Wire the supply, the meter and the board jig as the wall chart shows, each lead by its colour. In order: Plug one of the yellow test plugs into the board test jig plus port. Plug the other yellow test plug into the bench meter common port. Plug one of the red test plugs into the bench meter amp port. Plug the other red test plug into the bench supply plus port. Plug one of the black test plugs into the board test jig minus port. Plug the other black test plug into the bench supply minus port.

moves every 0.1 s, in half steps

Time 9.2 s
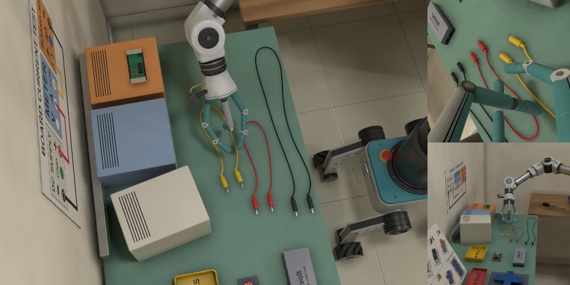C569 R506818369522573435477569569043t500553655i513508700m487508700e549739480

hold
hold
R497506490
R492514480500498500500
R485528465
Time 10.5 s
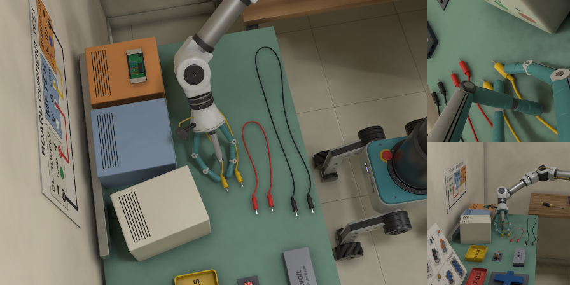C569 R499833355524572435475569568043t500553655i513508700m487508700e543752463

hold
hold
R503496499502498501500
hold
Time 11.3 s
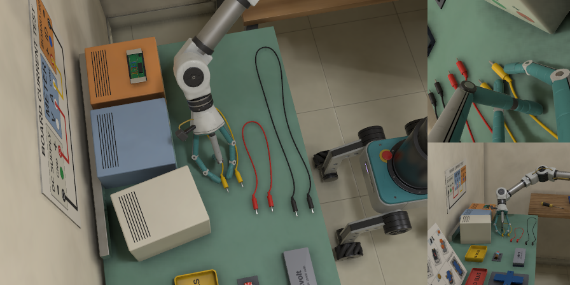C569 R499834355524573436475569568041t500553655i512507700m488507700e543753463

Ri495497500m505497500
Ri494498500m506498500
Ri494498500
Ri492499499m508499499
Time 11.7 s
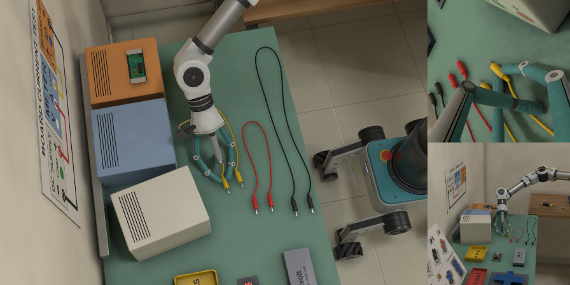C569 R499834355524573436475569568037t500553655i510505701m490505701e543753463

Ri489498497m510498497
Ri488498496m512498496
Ri487499496m513499496
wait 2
R503484499500504500500
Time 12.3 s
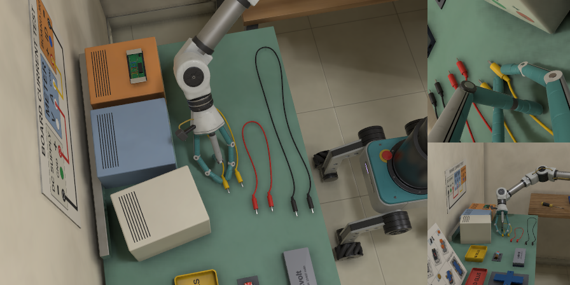C569 R499834355524573436475569568036t500553655i509504701m491504701e543753463

R504468499500510500500
R503446503500518500500e509456533
R505432510500526500500
R502434524500534500500
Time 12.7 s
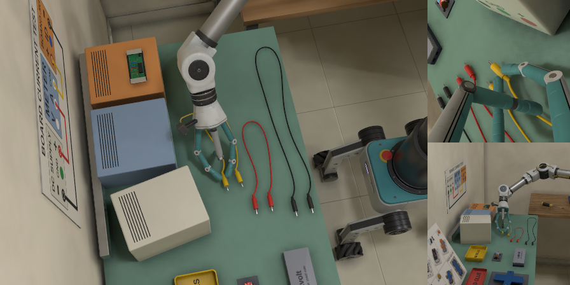C569 R499829355520573434479569570036t500553655i509505701m491505701e544747467

R501444539500540500500
R500464553500546500500e531466584
R497478561500548500500e535476585
R498490565500548500500e538480582
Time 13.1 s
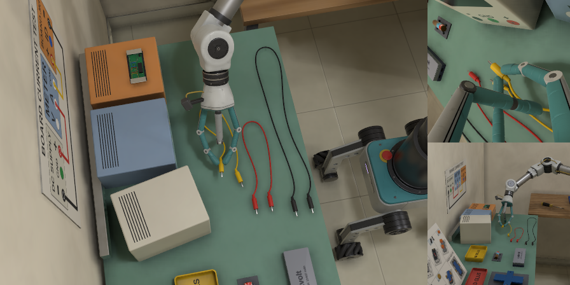C569 R497821363501573431499569573036t500553655i509505701m491505701e549739481

R495494566500548500500e539484576
R495498566500548500500e538482567
R495498566500548500500e538480560
R495498566500548500500e534476548
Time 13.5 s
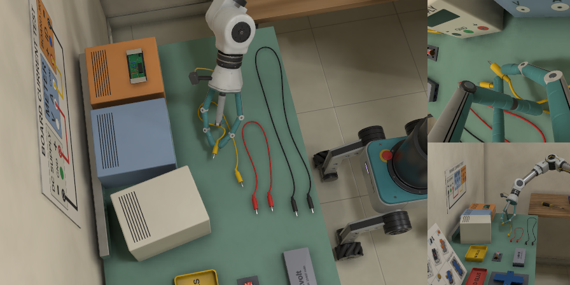C569 R495820374484573433516569571036t500553655i509505701m491505701e555735492

R495496566500550500500e531462537
R494498564500550500500
R495500562500548500500e524426498
R496500558500546500500e521420484
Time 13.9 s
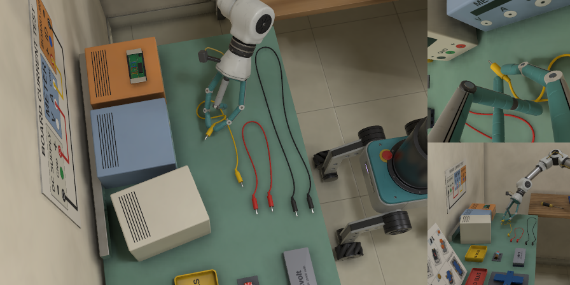C569 R492820386466572440535569563036t500553655i509505701m491505701e561725496

R497498554501542498500e518432481
R496498552501540498500e515444482
R495498549501540498500e512470496
R492498550502540501500e511508523
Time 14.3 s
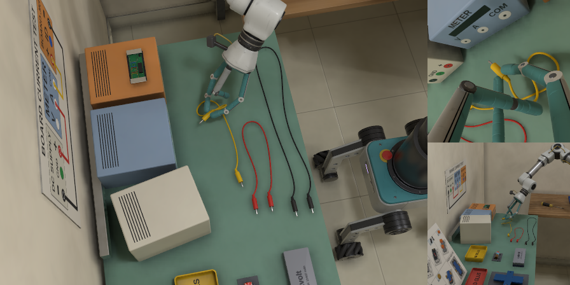C569 R491821397452572450551569551036t500553655i509505701m491505701e564714492

R491498554502544501500e511546551
R489498560501548503500e512568562
R486500561499550502500e510568555
R485500558499550502500e505564540
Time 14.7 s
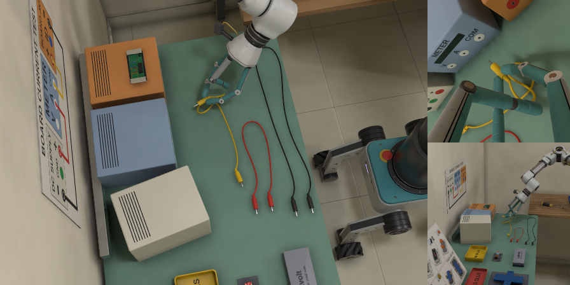C569 R488821407441572464562569537036t500553655i509505701m491505701e566722501

R480504550499546502500e499560527
R477510541502540501500e491556514
R471518528502534501500
R468522518502528501500
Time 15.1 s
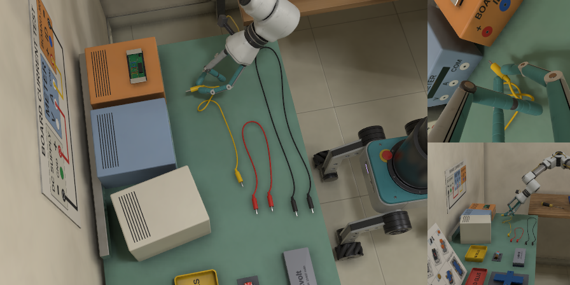C569 R484823415434572478568569522036t500553655i509505701m491505701e564731504

R471522511500520500500
R477520504500514500500
R486510503
R496504501501504503500
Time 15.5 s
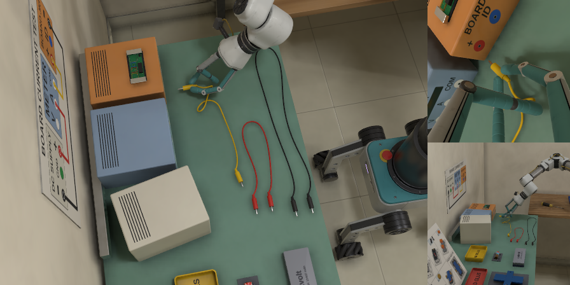C569 R479827418432572486571569514036t500553655i509505701m491505701e561734501

hold
hold
R503498497500500500500
hold
hold
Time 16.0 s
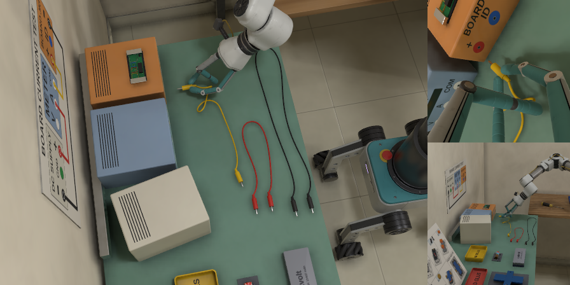C569 R479827418432572487570570514036t500553655i509505701m491505701e561734500

R492496499
R484496498499502502500
R475498499
R475498499
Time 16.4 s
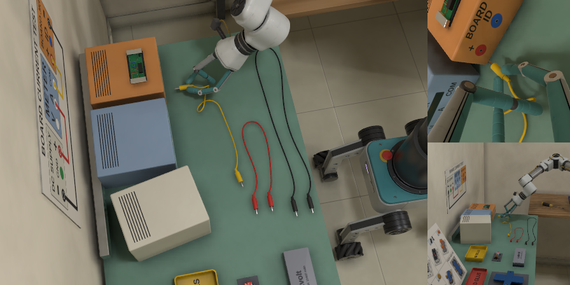C569 R476827418431571487570570513036t500553655i509505701m491505701e560734500

R473498499499502502500
R473498499e493500491
R474498495
R472496494501500503500
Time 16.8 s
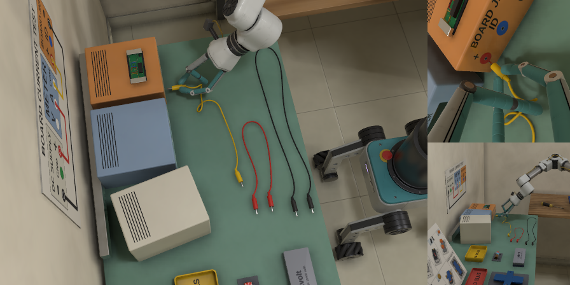C569 R471827418431571487570570512036t500553655i509505701m491505701e559735498

R475496493
R479496494
R486496497
hold
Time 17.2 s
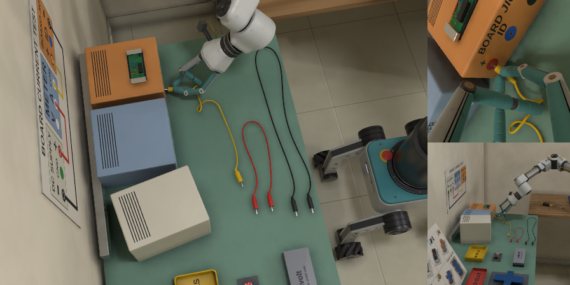C569 R467827417430570488569571513032t500553655i505505700m496505700e558735496

R499498497
hold
hold
hold
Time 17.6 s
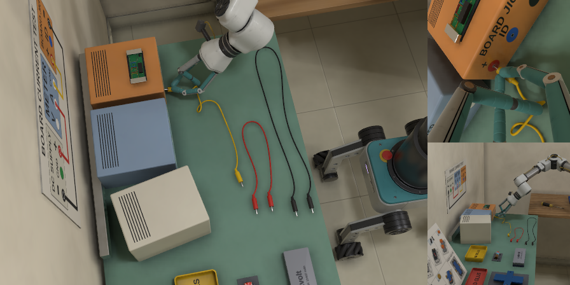C569 R467827417430570488569571513031t500553655i505505700m496505700e557735495

R503498499
Ri505501499m495501499
hold
Ri505501499m495502499
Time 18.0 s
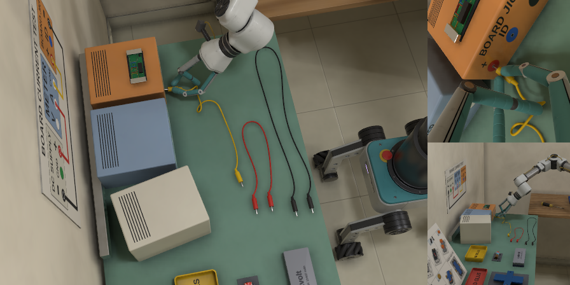C569 R467827417430570488569571513036t500553655i509506699m492505699e557735495

R503496499i506503500m493503500
Ri506503501m494503501
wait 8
R501496496
hold
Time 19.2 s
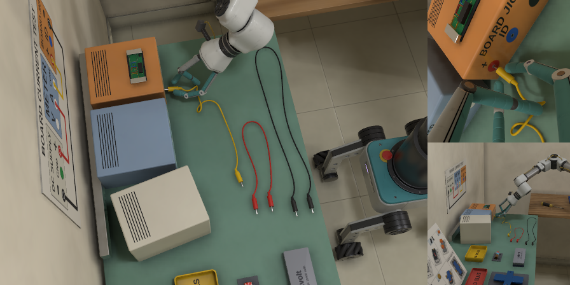C569 R467827417430570488569571513045t500553655i515509700m485508700e557735496

hold
hold
R506500500501500496500
R510502502501500492500
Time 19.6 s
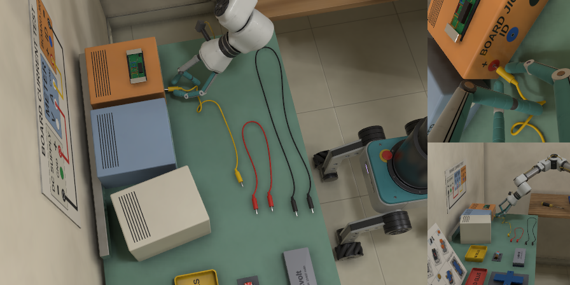C569 R467827417431571488570570513045t500553655i515509700m485508700e557735495

R512504502502500488500
R512506502503500486500
R512506502504502484500
R515506501504502484500
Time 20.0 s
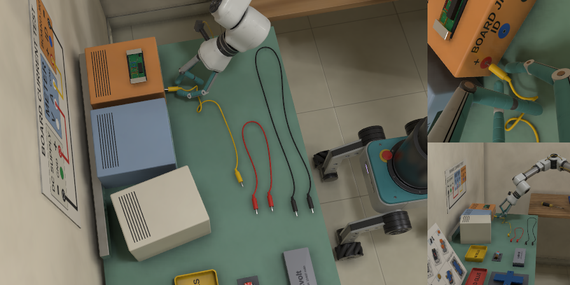C569 R469829418437577489576564513046t500553655i515509700m485509700e557734495

R513504500501500485500
R513504500502500488500
hold
hold
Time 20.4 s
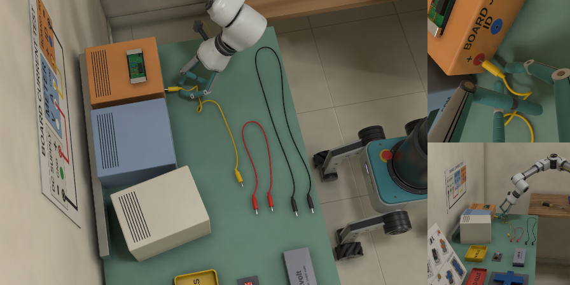C569 R471830418442581490579559514046t500553655i515509700m485509700e557734494

hold
hold
Ri488493498m511494498
hold
Rm509495498
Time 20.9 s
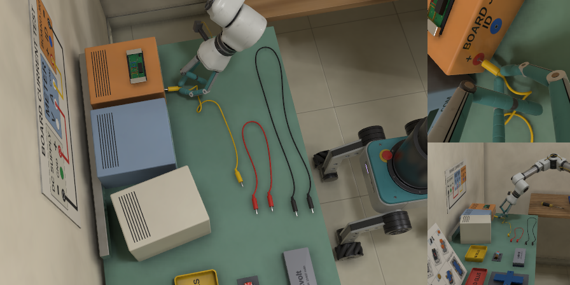C569 R471830418442581490580559514032t500553655i506503698m493504698e557734494

hold
Ri495498498m507496499
Ri492497497m510494498
Ri490496497m511494498
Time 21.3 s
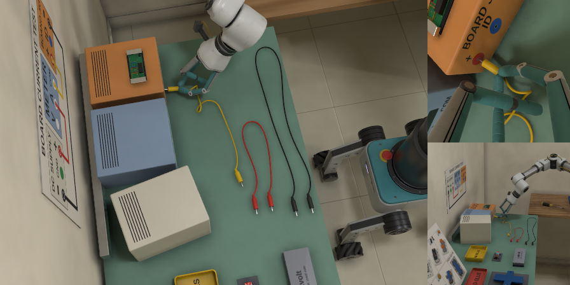C569 R471830418442581490580559514031t500553655i506503699m494503699e557734494

Ri487496496m513494496
Ri484496494m515494493
Ri482496493m513495494
hold
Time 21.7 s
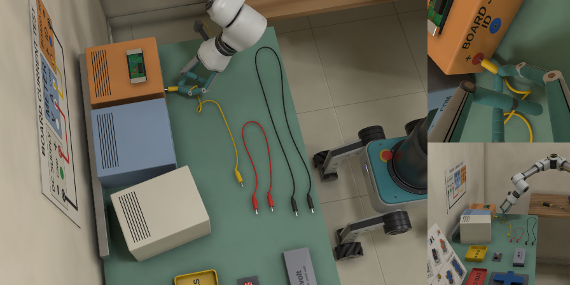C569 R471830418442581490580559514031t500553655i506502699m495502700e557734494

hold
R498490495
R492486493
R488484491
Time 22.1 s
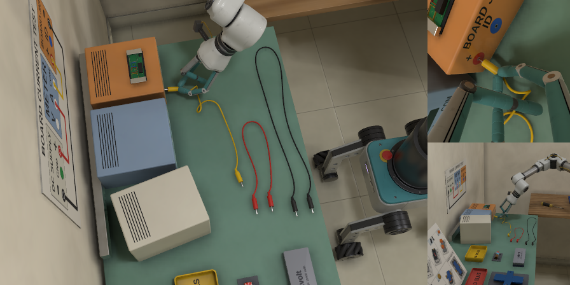C569 R471830418442581490580559514031t500553655i505502699m493502700e557734494

R486486493
R483488494
R482490496i499495498m507496496
R481492495i498492497
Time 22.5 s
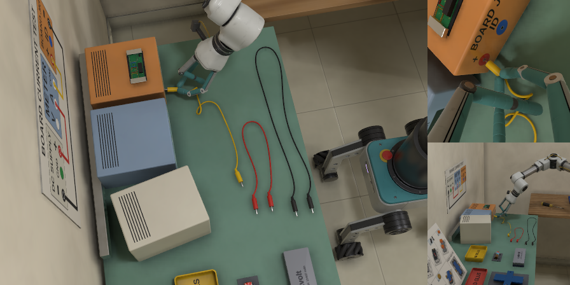C569 R470828418443581490580558514035t500553655i505506699m492506700e556734493

R481494495499500502500i497490496e495502492
R481494495i494493496e495502492
R489498496i498498499m505499498e496504494
R492494497e499500497
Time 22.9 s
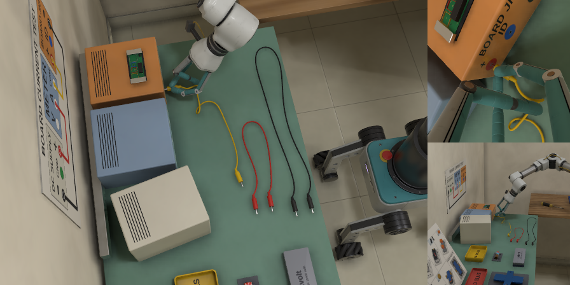C569 R466827417442581490580559514030t500553655i504497696m495502698e555733492

R498496499
Rm505499498
Rm505498497
R503498499m506498497
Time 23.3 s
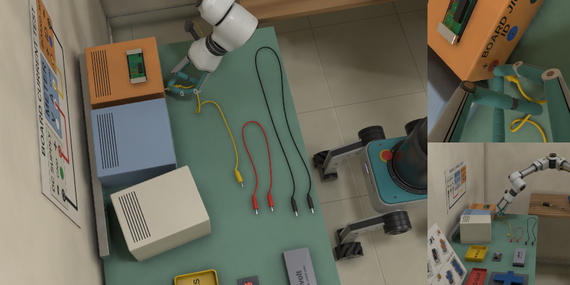C569 R466827417442581490580559514030t500553655i504496696m496502697e555733491

Rm506498497
R504496499m506498497
R506498500
R508498501m506498497
